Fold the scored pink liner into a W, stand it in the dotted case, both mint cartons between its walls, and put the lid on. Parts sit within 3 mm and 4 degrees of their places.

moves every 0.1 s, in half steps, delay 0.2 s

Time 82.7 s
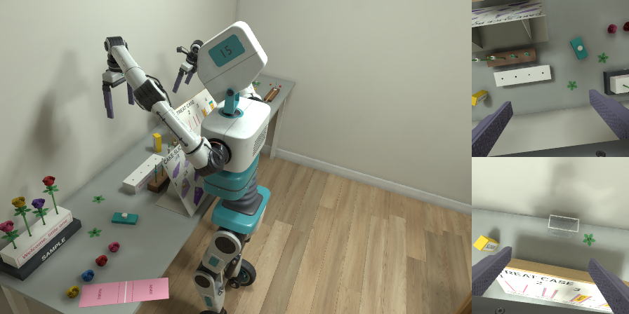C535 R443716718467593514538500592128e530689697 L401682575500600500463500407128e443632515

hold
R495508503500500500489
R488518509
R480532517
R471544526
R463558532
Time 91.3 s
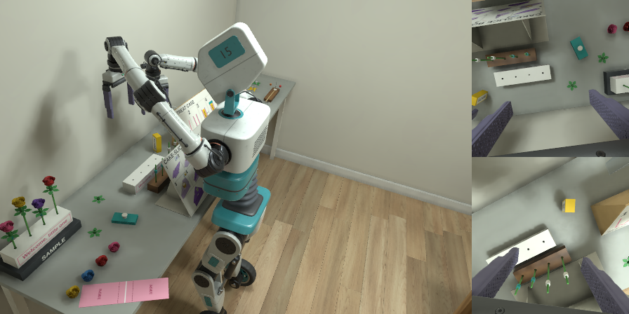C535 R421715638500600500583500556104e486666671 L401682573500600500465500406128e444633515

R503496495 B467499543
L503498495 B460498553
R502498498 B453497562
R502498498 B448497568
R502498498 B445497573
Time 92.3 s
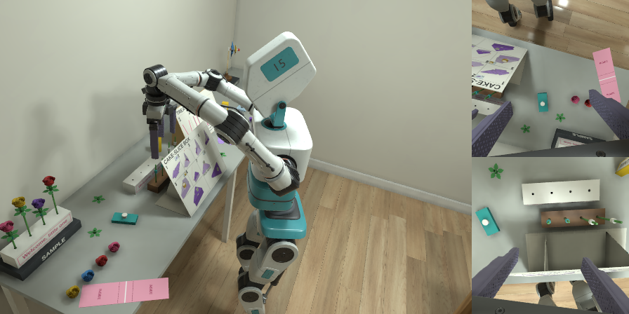C535 R446715575500600500550500586104e490666633 L457682508500600500509500400128e521633474

B460498553
B467499543
B476499532
R497502503 L497502503 B486499520
L494502504 B496500508
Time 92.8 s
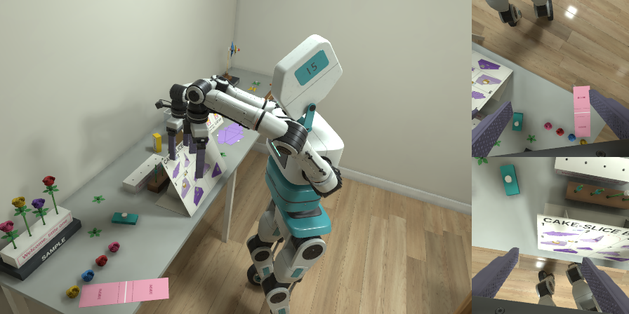C535 R466715553500600500532500595104e497666619 L489681489500600500528500404128e557633469

R497502503 B507500509
B519501521
R497502497 B530501537
B540502550
L498502495 B548503561
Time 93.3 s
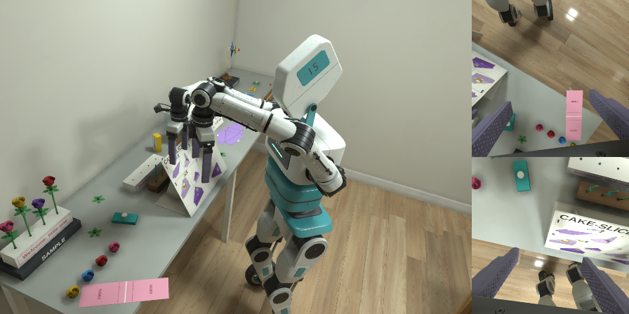C535 R459715543500600500526500597104e486666610 L487681481500600500534500406128e558633464

R499502497 B554503568
B556504571
B556504571
L503500500 B553504568
B548503561
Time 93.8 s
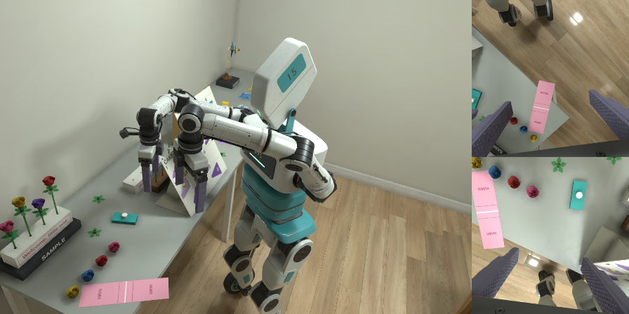C535 R441715496500600500501500600104e450666568 L483682442500600500557500418128e556633445

B541502551
B532501540
L500498503 B520500526
R501498504 B508500511
R500496507 L500498507
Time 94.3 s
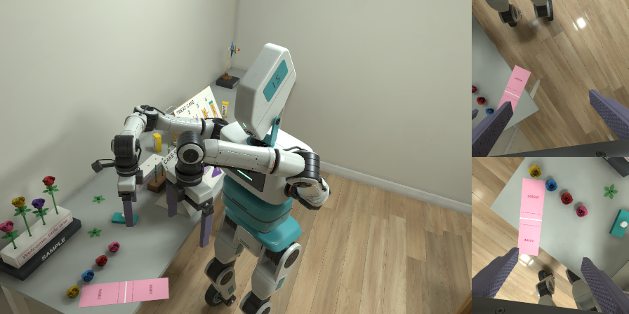C535 R435715460500600501483499599104e431666533 L486682415500600501571500429128e558633431

hold
hold
hold
hold
hold
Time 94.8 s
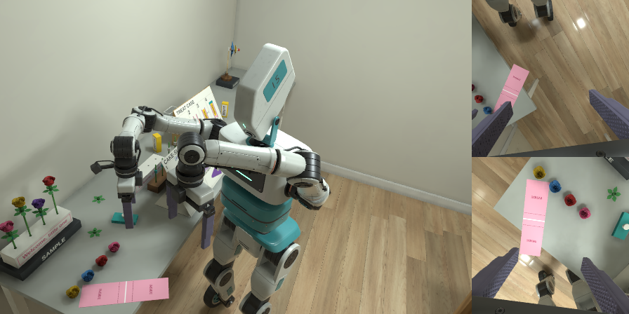C535 R435715461500600500483500599104e431666533 L486682416500600500571500429128e558633431

R500512497
R497528492
R495552486
R496572481
R493590475
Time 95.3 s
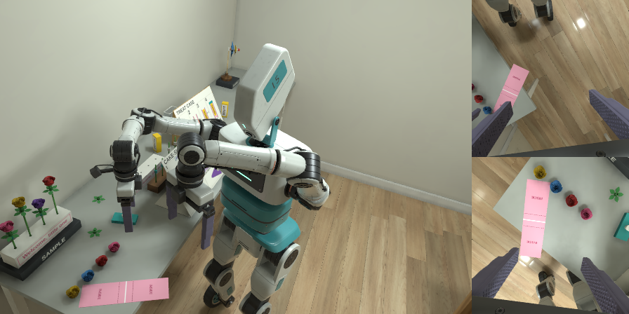C535 R434721459500600500483500599104e431669532 L487682416500600500571500430128e558633431

R491602472
R490606470
R491608472
R493608470
R491606472498498501500
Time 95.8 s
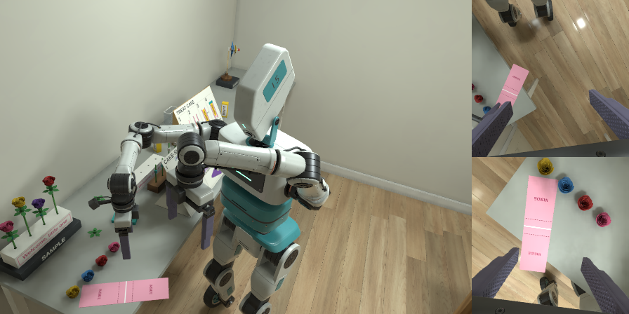C535 R432751451500600501483499599104e431682526 L486682416500600500571500430128e558633431

R493606470
R493604470
R492594473
R493578478
R494556485
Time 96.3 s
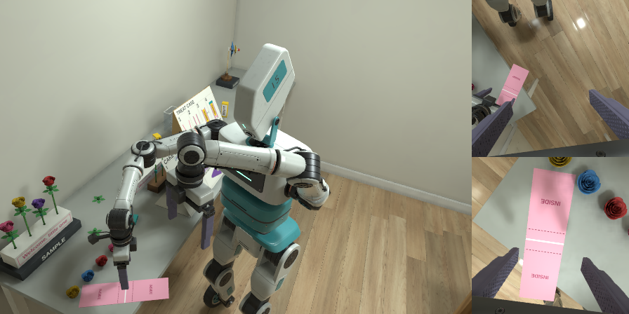C535 R430779443500600501482500598104e436697517 L486682416500600500571500430128e558633431

R496536491
R498516494
hold
hold
R500500500
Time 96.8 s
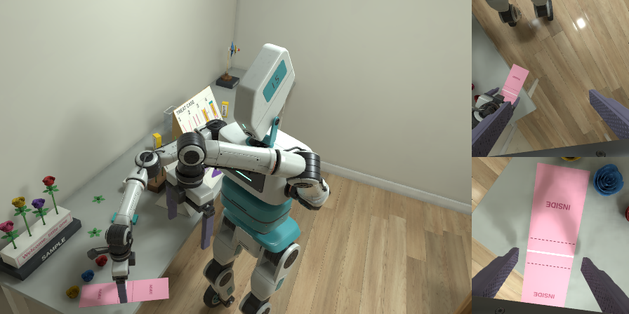C535 R429786441500600500482500598104e439702514 L486682416500600500571500430128e558633431

R500502500500500500492
R501506502
R500514500
R498526501
R500532500
R500528500
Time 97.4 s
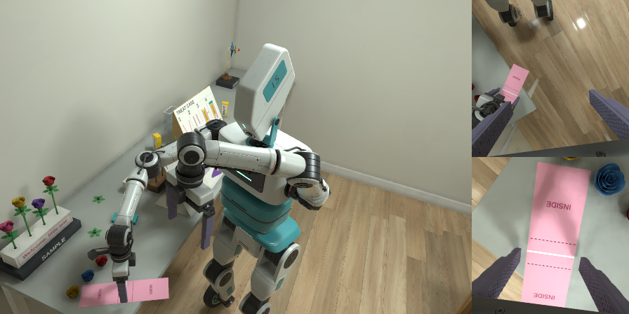C535 R429789441500600500482500598096e439704514 L487682416500600500571500430128e558633431

R498518501
R500510503
R500504500500500500489
R500504500
R500506500
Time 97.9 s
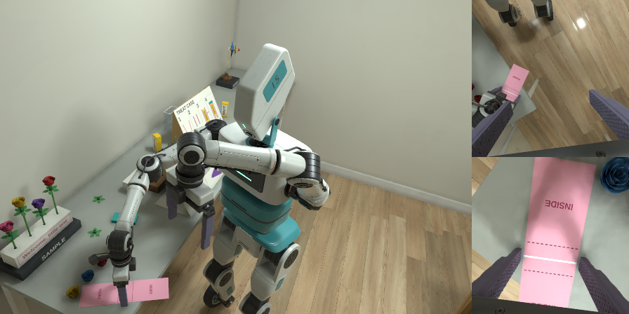C535 R429793442500600500482500598096e440706513 L487682416500600500571500430128e558633431

hold
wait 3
R501504502
R501502502
R504500499
R509498496 L498502501500500500482
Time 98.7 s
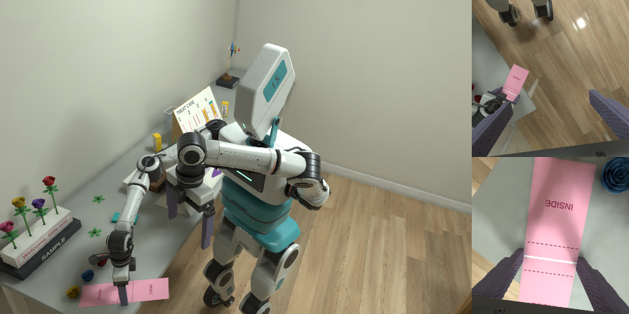C535 R429793441500600500482500598088e440706513 L487682416500600500571500430128e558633431

R517492492 L493508508504494505500
R520484493 L485518516509488508500
R518472494500498500500 L472534529518478514500
R514458495500494500500 L459548541526468518500
R504438502500488500500 L449560551534460522500
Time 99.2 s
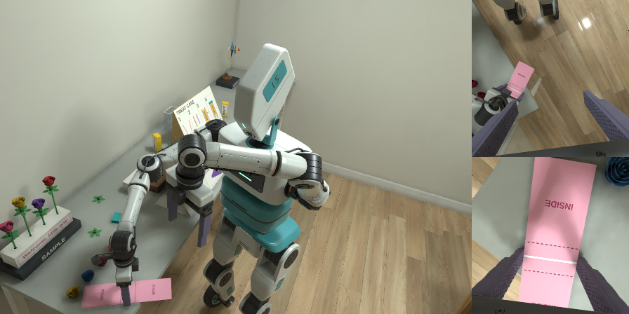C535 R433791440500600500482500598088e440704513 L484685419495600505575507434110e559634429

R497422512500482500500 L440568560541456524500e525526461
R489416528499478498500 L436570564548454524500e523532460
R487416545500474497500 L436568564551456521500
R480420563502474499500 L437568563553458517500
R477424573502474499500 L437568563556460515500
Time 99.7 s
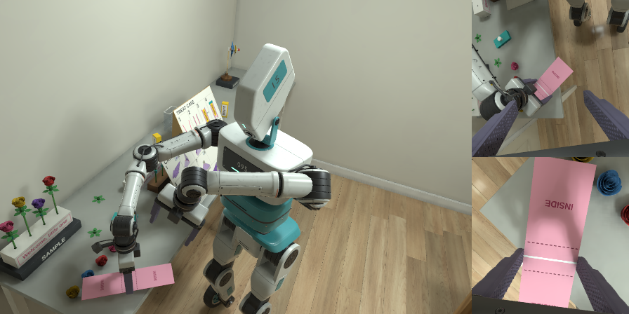C535 R433772444500600499467501594088e433693521 L468702434468589533589540477110e565643418

R474426578502474499500 L437566563558462511500
R472428579502474499500e475458577 L437564560560466510500e481586459
R473428581502474499500 L439566559562470509500e475606461
R475430579502474499500 L440564560565474506500e473632465
R478436570502476499500 L440564560566478505500e466652478
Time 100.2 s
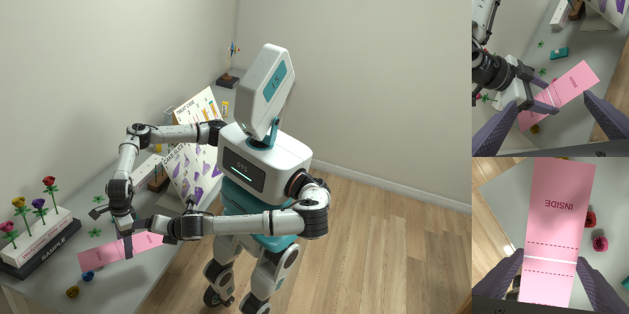C535 R425749466500600499442500582088e425682542 L450722452441555559581545538110e561665407

R480446560502480499500 L441564557567480502500
R485462544502486499500 L442560556566486500500
R492476526502490499500 L442554556561490501500
R496490511 L439544559550494503500
R498498504 L439532561537496502500
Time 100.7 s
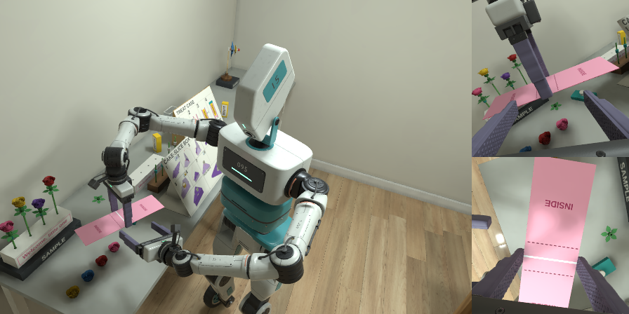C535 R420736480500600499429501571088e423678555 L433738468431514571572512568110e551706408

L439516561521498501500
L443502558508498501500
L457490545
L471486532
L484486515e483484508
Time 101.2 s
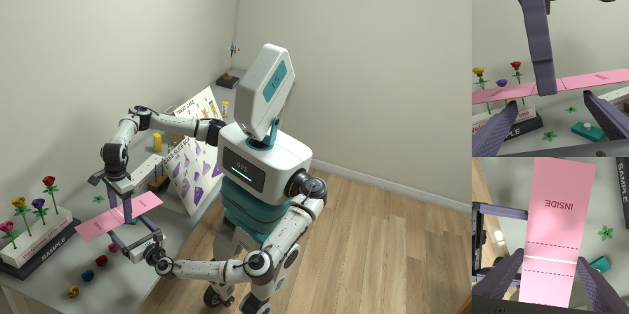C535 R420735481500600500429500570088e423678556 L418742483429500571571500571110e537720423

L493488508e491486502
L498494501
L500498500
hold
hold
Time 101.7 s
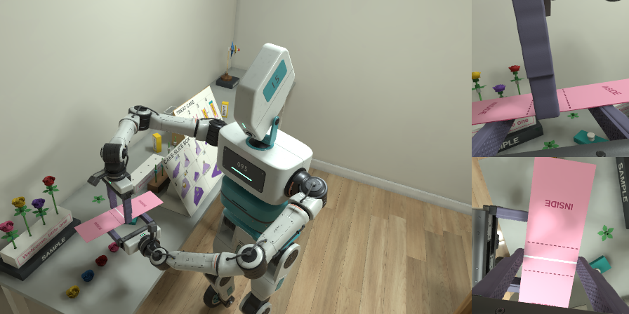C535 R420735481500600500429500570088e423678556 L416739485429500571571500571110e535718424

L500474500
L500448500500500500470
L500442500
L501452502500500500460
L501472502500500500460
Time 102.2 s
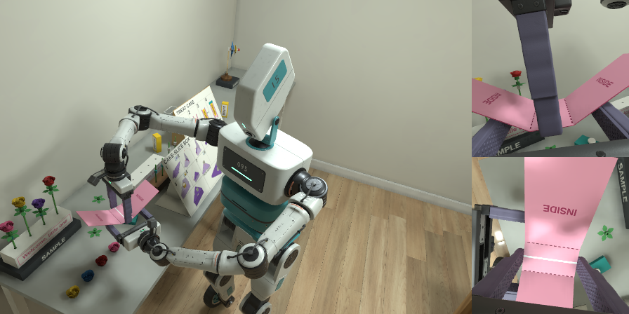C535 R420735481500600500429500570088e423677556 L416730485429500570570500571102e535713421

L500490500500500500490
L499500498500500500483
hold
hold
hold
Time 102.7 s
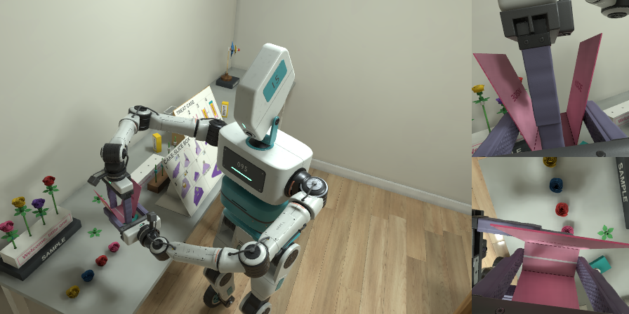C535 R420736481500600500429500570088e423678556 L416727485429500570570500571068e535711420

hold
R500498500500500500536
hold
hold
hold
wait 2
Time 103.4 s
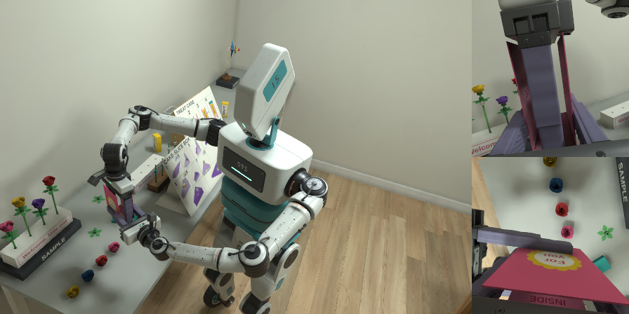C535 R420735481500600500429500570116e423678556 L416727485429500570570500571053e535711420

R500498500
R500478500
R500454500500502500500
R500438500500508500500
R502432499500518500500 L500500500500500500490
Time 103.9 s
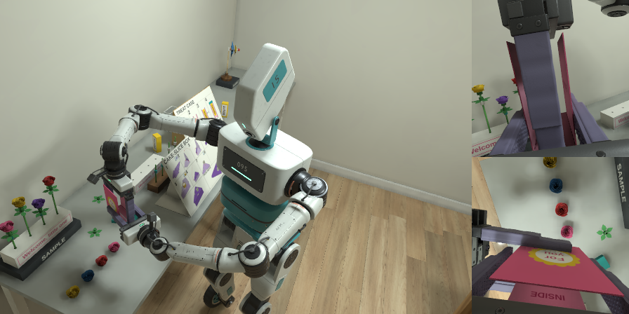C535 R420730481501600500429500571124e423676555 L416727485429500570570500571053e535711420

R499440498501542502500
R500450500501570502500
R500460500500592500500
R500468500500602500500
R500476500500606500500e509474498
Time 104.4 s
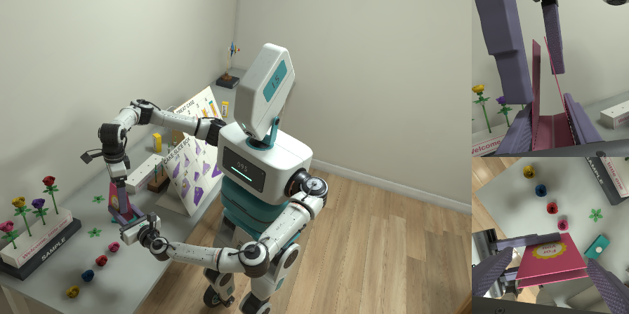C535 R420714481500600500483500598124e425669553 L416727485429500570570500571044e535711420

R500482500500606500460
R500486500500594500460
R500490500500578500460
R500496500500554500500
R500500500500532500460
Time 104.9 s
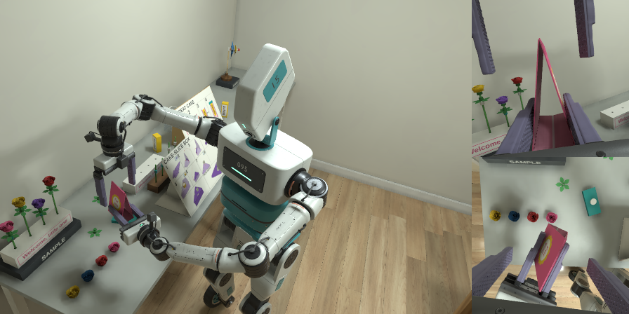C535 R420710481500600500563500578096e427664553 L416727485429500570570500571044e535711420

R500500500500514500460
R500500500500504500460 L500500500500500500520
R500500500500500500463
hold
hold
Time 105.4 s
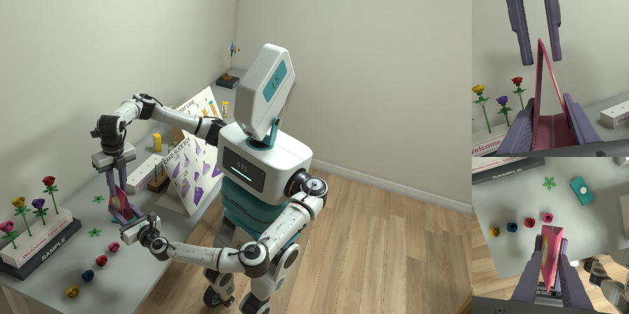C535 R420710481500600500571500571012e427663553 L416727485429500570570500571044e535711420

hold
hold
L500504500
L500530500
L500558500
